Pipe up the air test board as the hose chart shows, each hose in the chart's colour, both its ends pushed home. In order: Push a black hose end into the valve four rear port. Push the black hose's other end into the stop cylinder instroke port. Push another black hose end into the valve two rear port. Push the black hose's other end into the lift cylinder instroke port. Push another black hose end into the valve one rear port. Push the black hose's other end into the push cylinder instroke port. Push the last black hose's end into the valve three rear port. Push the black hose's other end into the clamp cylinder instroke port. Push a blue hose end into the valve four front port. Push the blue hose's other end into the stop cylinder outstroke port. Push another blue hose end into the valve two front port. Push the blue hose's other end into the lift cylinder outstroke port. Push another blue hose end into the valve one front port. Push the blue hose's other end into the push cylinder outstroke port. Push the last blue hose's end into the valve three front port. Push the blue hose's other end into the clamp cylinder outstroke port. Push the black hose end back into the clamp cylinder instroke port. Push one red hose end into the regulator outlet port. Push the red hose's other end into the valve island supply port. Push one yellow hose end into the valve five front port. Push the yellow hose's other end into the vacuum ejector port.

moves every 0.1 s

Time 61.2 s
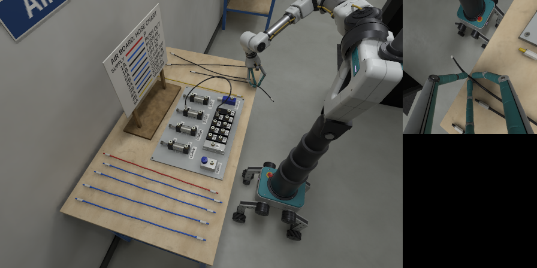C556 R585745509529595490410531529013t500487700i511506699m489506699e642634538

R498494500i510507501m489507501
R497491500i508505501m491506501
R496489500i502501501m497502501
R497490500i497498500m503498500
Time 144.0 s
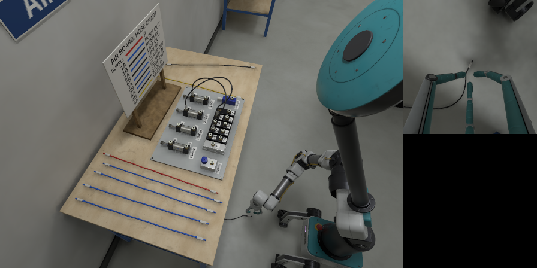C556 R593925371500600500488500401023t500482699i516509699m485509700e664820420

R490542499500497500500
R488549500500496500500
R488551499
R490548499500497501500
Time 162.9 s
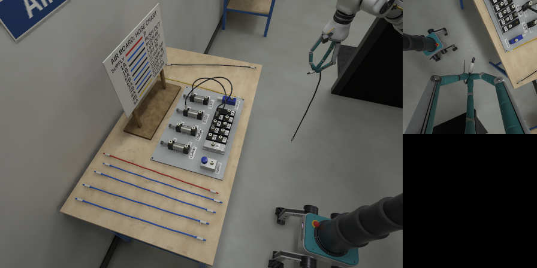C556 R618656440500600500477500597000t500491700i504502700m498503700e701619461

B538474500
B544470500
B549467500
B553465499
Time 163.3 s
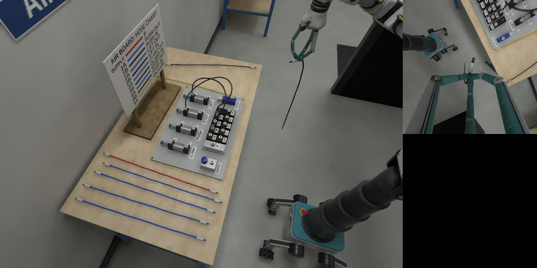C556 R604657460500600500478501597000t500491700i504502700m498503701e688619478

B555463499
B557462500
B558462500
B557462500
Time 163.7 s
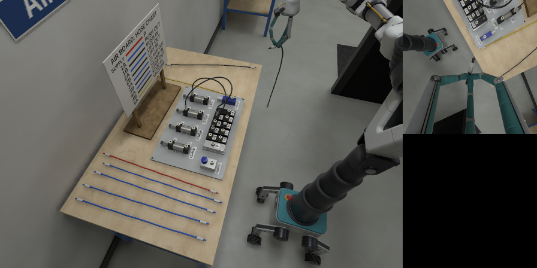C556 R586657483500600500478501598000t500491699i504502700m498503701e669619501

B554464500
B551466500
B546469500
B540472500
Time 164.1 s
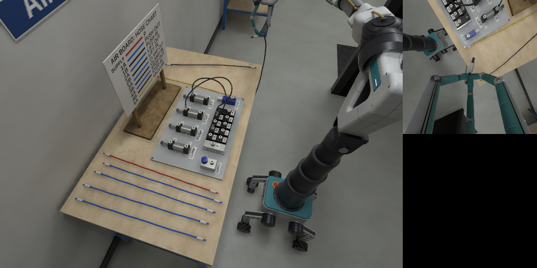C556 R570657503500600499478501598000t500491700i504502700m498503701e653619522

B534477500
B527482500
B519488500
B510493500
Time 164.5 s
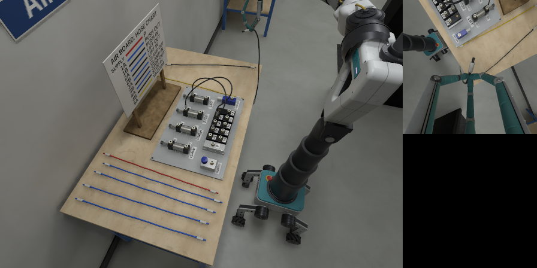C556 R562657513501600499478501598000t500491700i504502700m498503700e643619533

hold
hold
hold
hold
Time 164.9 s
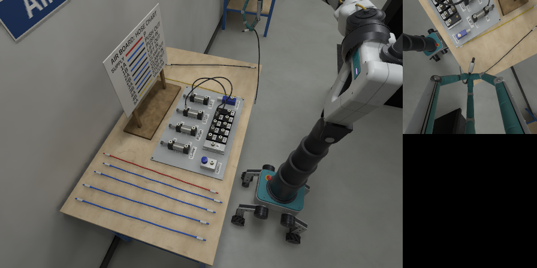C556 R562656512500600500478500597000t500491700i504502700m498503700e642619534

hold
hold
hold
hold
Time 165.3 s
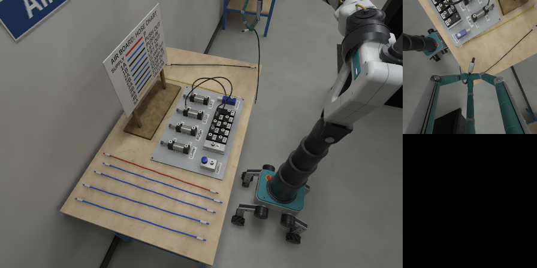C556 R562657512500600500478500598000t500491700i504502700m498503700e643619534

hold
hold
R494502500500498500500
R487507502500497500500
R476514505500497500500e485505499
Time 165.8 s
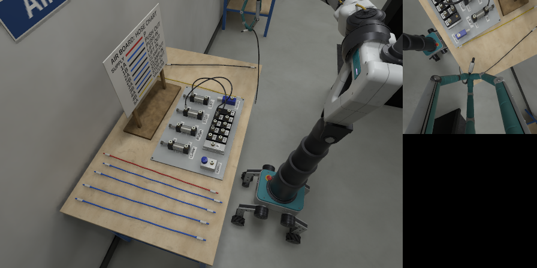C556 R560658513500600499476501597000t500491700i504502700m498503700e641620534

R469518508e482504499
R464521509501499500500
R461523510501499501500e474507497
R459524510501499501500e472507496
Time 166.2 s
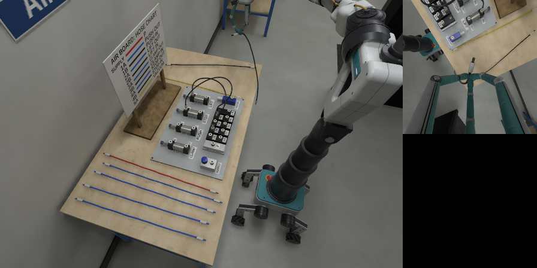C556 R548665516501600499475501597000t500491700i504503700m498503700e632623533

R459525511501499501500e472507495
R459525511501498501500e472509494
R460525511
R461527510
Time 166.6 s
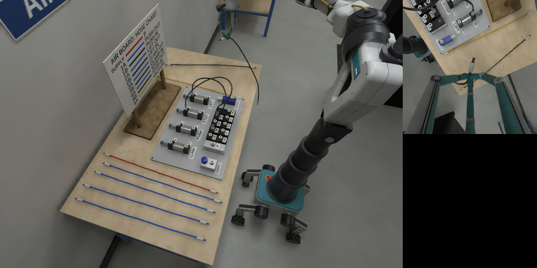C556 R534674521501600499473501596000t500491700i504503700m498503700e622625531

R463529509
R467533508
R470536508
R472538507
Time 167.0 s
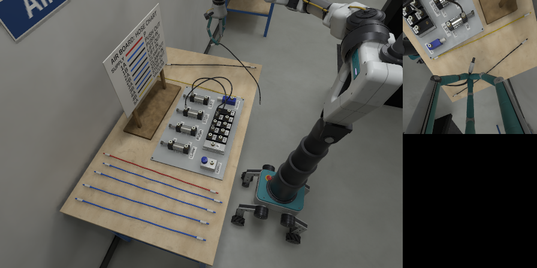C556 R522685524501600500473501596000t500491700i504503700m498503700e612630528

R474540507
R474540506
R474540507
R474540506
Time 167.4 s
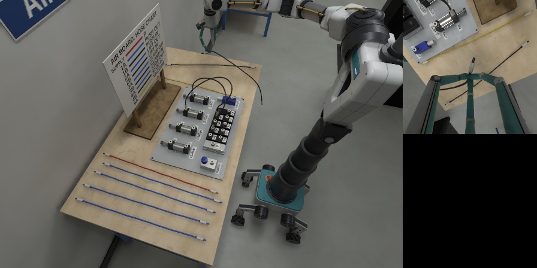C556 R512699527501600500473501596000t500491700i504503700m498503700e604636523

R475540506
R476539506
R479537505
R484534504
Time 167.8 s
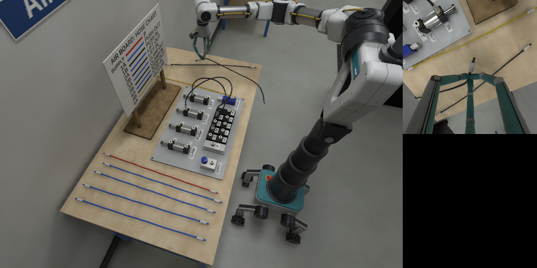C556 R504713530501600500473501596000t500491700i504503700m498503700e595641517

R488531502
R491528502
R493527501
R495526501
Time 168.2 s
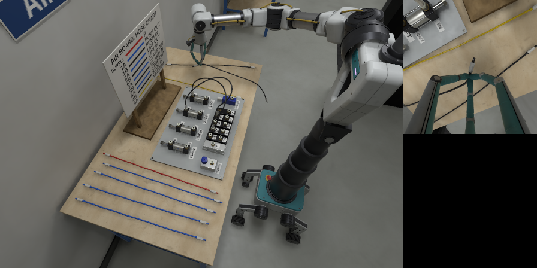C556 R500724531500600500473500596000t500491700i504503700m498503700e590645512

R495526500
R496526501
R495526500501499501500
R495525500502499502500
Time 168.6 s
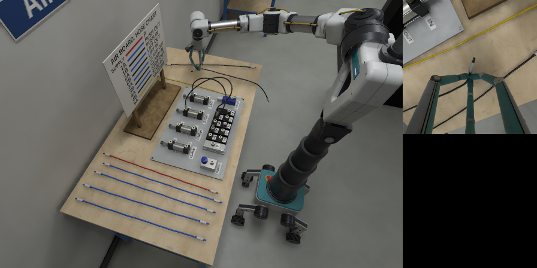C556 R498734532500600500472500596000t500491700i504503700m498503700e587648508

R496524499502500503500
R497521500502500503500
R498517500502500503500
R498511499502500503500
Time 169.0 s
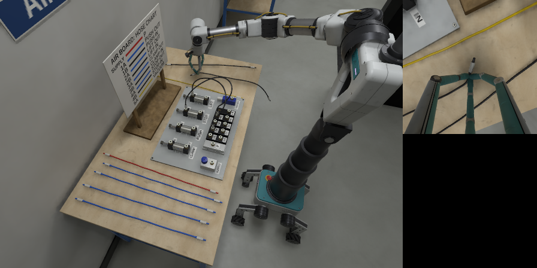C556 R496742533497600502472497596000t500491700i504503700m498503700e586652506

R499507498
hold
hold
hold
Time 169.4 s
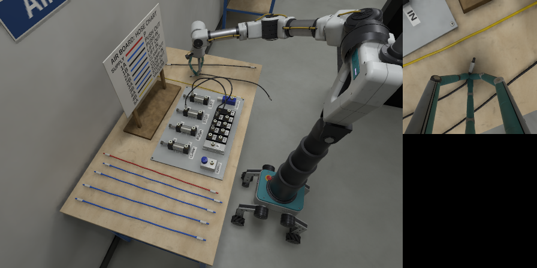C556 R495744533496600503472496596000t500491700i504503700m498503700e586653505

hold
hold
hold
hold
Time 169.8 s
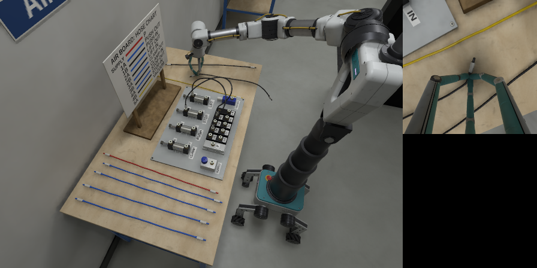C556 R495744533495600503472496596000t500491700i504503700m498503700e586653505

hold
hold
R502498499
hold
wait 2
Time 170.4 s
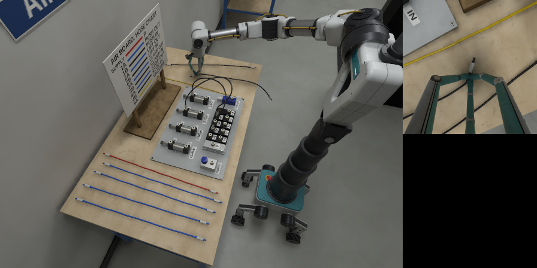C556 R495744533495600503472496596000t500491700i504503700m498503700e586653506

hold
R501500498t500527488i467481481m531481481
R501501498t500524490i471483484m527483484
R501501498t500517493i480488489m518488489
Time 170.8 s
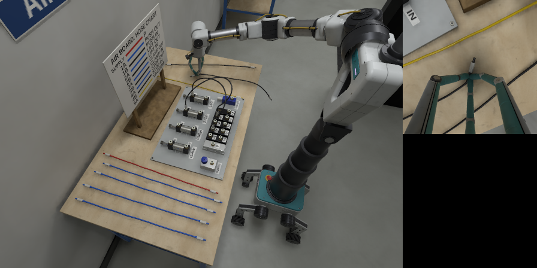C556 R495745533495600503472496596000t500491700i504503700m498503700e586653505

Rt500502498i498498497m500498496
R502499499t500491500i511506499m487506499
Rt500490500i513506500m485507500
Rt500491501i512506501m487507502
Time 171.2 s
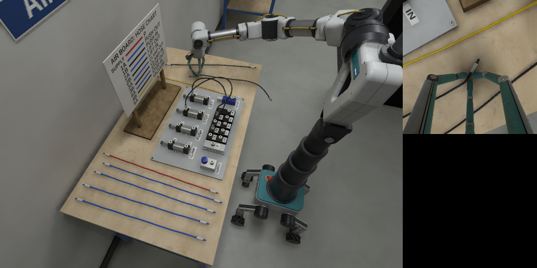C556 R495745533495600503472496596019t500483699i513508699m487508699e586653505

Rt500497500i504502500m496502500
R501498498
R501497498t500501500i499500500m501499500
R501489498
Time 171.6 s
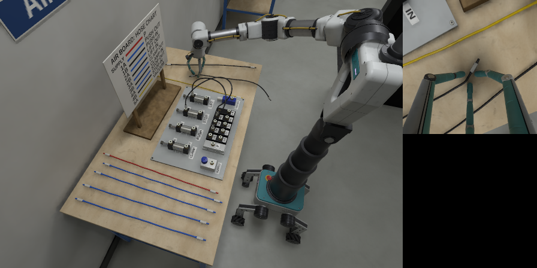C556 R496745533495600503472496596027t500480699i517510699m483510699e586653505

R502480498
R505469498500499500500e506487513
R510463497499497499500
R523464495498492497500
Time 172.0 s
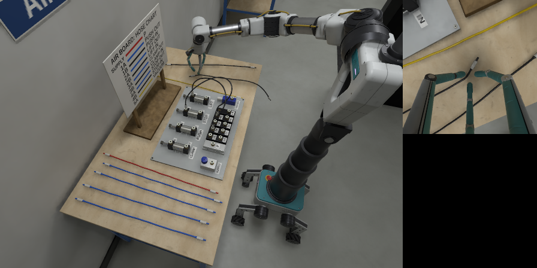C556 R496737532495600503471496596026t500481700i517510699m483510700e589650510

R538471492496487496500
R554480489495481494500
R567489486494477493500
R574495484493474492500e553491528
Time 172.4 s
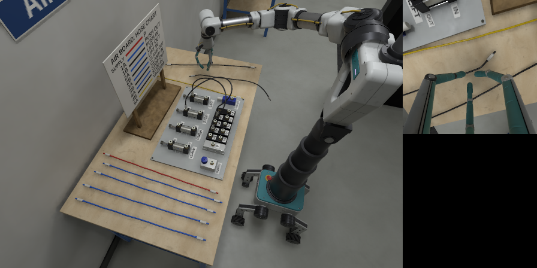C556 R512729529501600498453502588026t500481700i517510699m483510700e603647519

R577498483493472491500
R579499482493472491500
R580500482492471491500
R580499482492472491500
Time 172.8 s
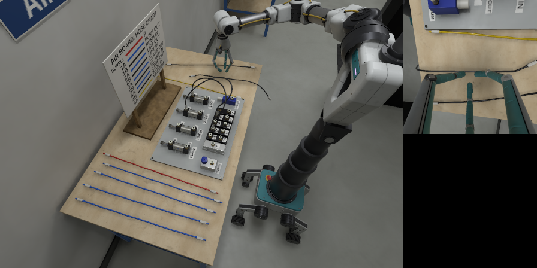C556 R539729523511599493428513568026t500481700i517510699m483510700e622643528

R579500482492472490500
R576502482493473491500
R571506482494475491500
R563514484495480493500
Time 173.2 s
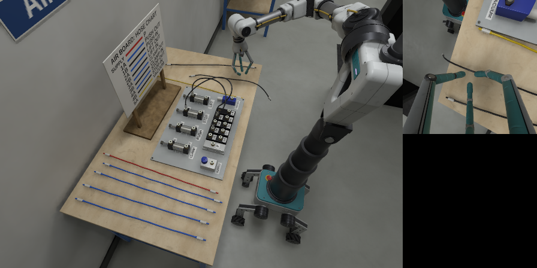C556 R566730518524597491412525541026t500481700i517510699m483510700e638638531

R552521486496486495500
R539526489497492497500
R527526491
R517520494
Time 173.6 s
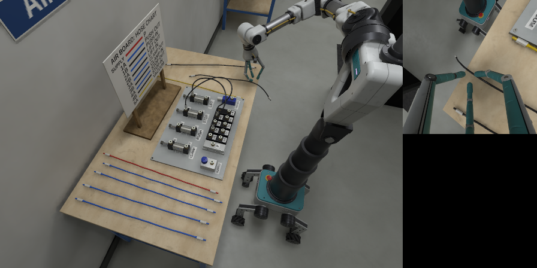C556 R581737514529595491409530528026t500481700i517510699m483510700e646637532

R509512497
R504506498
hold
hold
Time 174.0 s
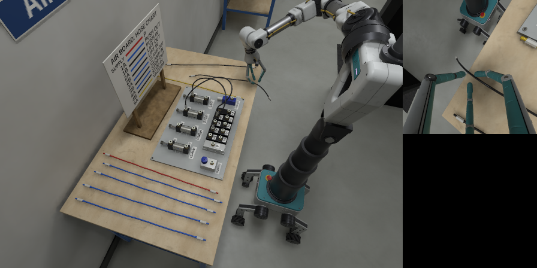C556 R584741513529595491409531528026t500481700i517510699m483510700e647637531

hold
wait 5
Re499496501
hold
hold
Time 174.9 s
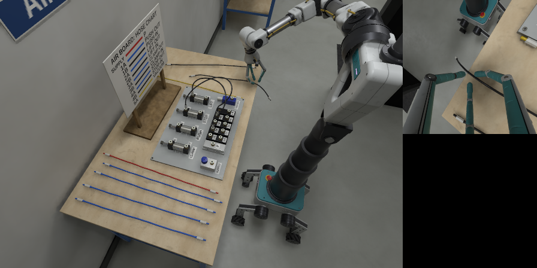C556 R584741513529595491409531528026t500481700i517510699m483510700e646637532

hold
hold
R512499495
R524501492501500502500
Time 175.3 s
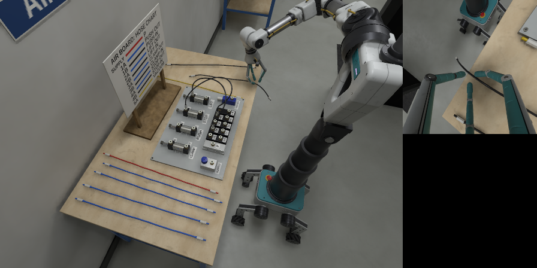C556 R585742513529595491409531528026t500481700i517510699m483510700e647636532

R540505488501500503500
R549511485501500504500
R551521484501500505500
R547530485501500505500
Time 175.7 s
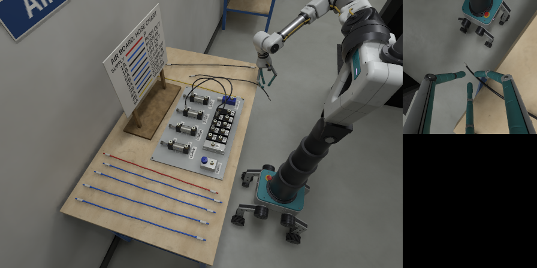C556 R600747508525597493408526528026t500481700i517510699m483510700e658629532

R535534488501500504500
R523533492501500503500
R511525495
R505516497
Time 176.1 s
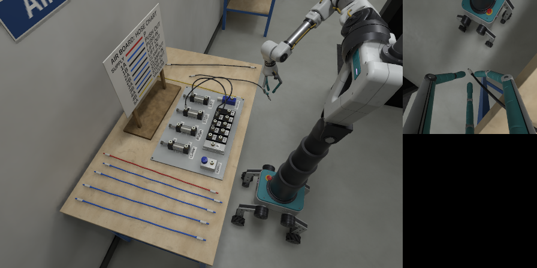C556 R608758506522597494407523528026t500481700i517510699m483510700e661629531

hold
R501502499
hold
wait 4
R499502499499500497500
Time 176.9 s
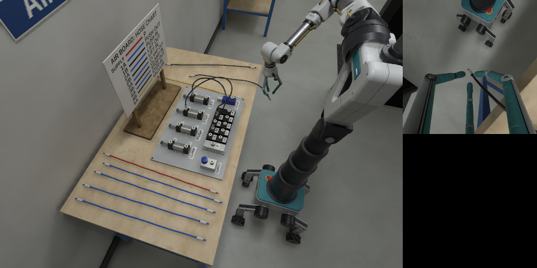C556 R608759506521597494407522529026t500481700i517510699m483510700e661630531

R498507500499500494500
R495512500498500491500
R495515501497499489500
R495515500497499489500
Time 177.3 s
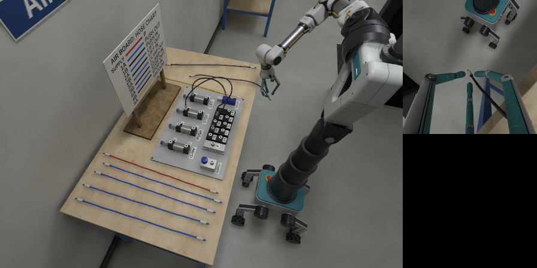C556 R607762506530595491409531528026t500481700i517510699m483510700e656637531

R495513500497499489500t500503500i498499500m503499500
R497509499498500492500t500505500i496498500m504498500
R498505499499500495500t500502499i498498499m503498499
R500502499t500504498i495497498m506496498
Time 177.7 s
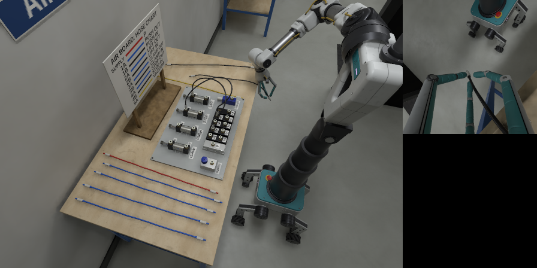C556 R607766506539591488413541526019t500484700i514509699m486508700e649644529

Rt500501500i499499500m501499500
Rt500504500i496498500m504498499
Rt500499501i501501501m499500501
Rt500503501i498499501m503499501
Rt500503501i498499501m502499501
